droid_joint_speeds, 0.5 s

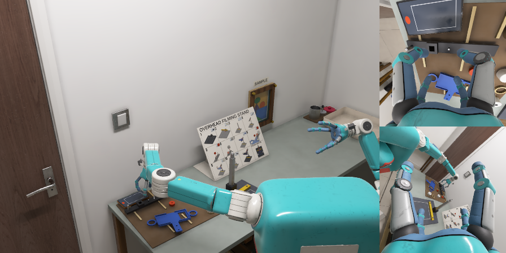R joints 54 33 -2 105 125 -80 58, 391 -106 405, -28 96 -7, 96 28 1, 126, tips 0 -73 123, 72 0 123, 0 72 123, -72 0 123. L joints 59 81 -58 60 -93 89 -19, 455 659 104, -8 13 -99, 98 -17 -11, 73, tips 0 43 123, 43 0 123, 0 -43 123, -43 0 123. Torso joints 365. Base. Camera -1064 450 1253, 88 0 -47, -1 -100 -3

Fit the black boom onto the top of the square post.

[0.00, 0.00, 0.00, 0.00, 0.00, 0.00, 0.00, 0.00, 0.000, 0.000, 0.000, 0.000, 0.000, 0.000, 0.000, 0.000, 0.000, 0.000, 0.000, 0.000, 0.06, -0.20, -0.17, -0.29, -0.29, 0.02, -0.11, 0.42, 0.000, 0.000, 0.000, 0.000, 0.000, 0.000, 0.000, 0.000, 0.000, 0.000, 0.000, 0.000, 0.000, 0.000, 0.000, 0.000]
